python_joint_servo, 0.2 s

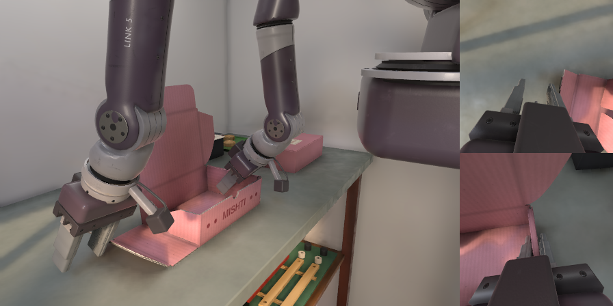R joints -27 57 32 98 30 -49 -3, 469 -70 26, 68 -8 -73, 0 -99 10, 16. L joints 16 26 69 73 -1 -17 -14, 463 306 49, 46 13 -88, 6 -99 -11, 46. Torso joints 837. Base. Camera 43 534 318, 54 -79 -28, -83 -56 -1
right.servo_j([-0.479, 1.001, 0.558, 1.713, 0.524, -0.857, -0.052])
right.gripper.move(0.016)
left.servo_j([0.282, 0.457, 1.202, 1.282, -0.012, -0.300, -0.238])
left.gripper.move(0.046)
torso.move(0.837)
base.move(0.000, 0.000, 0.000)

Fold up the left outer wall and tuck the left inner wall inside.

right.servo_j([-0.488, 1.044, 0.566, 1.677, 0.539, -0.913, -0.063])
right.gripper.move(0.009)
left.servo_j([0.281, 0.459, 1.199, 1.280, -0.010, -0.295, -0.240])
torso.move(0.836)
